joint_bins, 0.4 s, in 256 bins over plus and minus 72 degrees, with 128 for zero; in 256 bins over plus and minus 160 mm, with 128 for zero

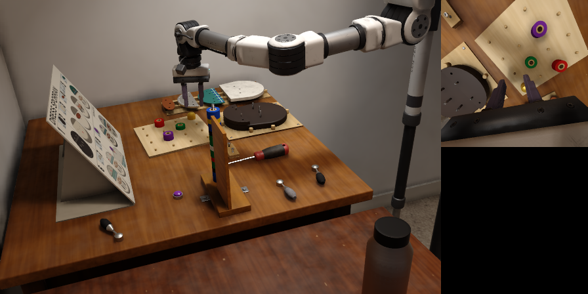R joints -26 85 86 76 98 94 44, 843 -107 89, 1 6 -100, 100 -5 1, 37. Torso joints 667. Base. Camera 720 1258 659, 3 -88 -48, -100 0 -7

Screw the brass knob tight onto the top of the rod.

142 124 125 110 128 125 125 86 128 128 128 128
